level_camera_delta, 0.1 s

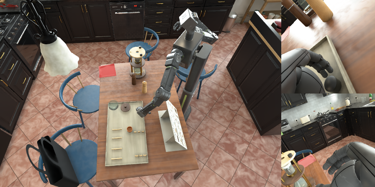R 378 1068 1618, -53 50 -68, -79 0 62, 27, tips 13 20 105, 18 59 106, 3 59 106, -11 60 102, -23 61 92. L -1 1494 830, 0 100 0, 20 0 -98, 39, tips 13 -14 104, 20 -65 105, 5 -65 105, -8 -33 55, -18 -33 50. Base. Camera 1516, 0 81 58, 100 0 0

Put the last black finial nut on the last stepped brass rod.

R500500500500500500500t500500500r500499500l500500500 L500500500500500500499t500497500i500502500m500502500r500500500l501500499 B500500500
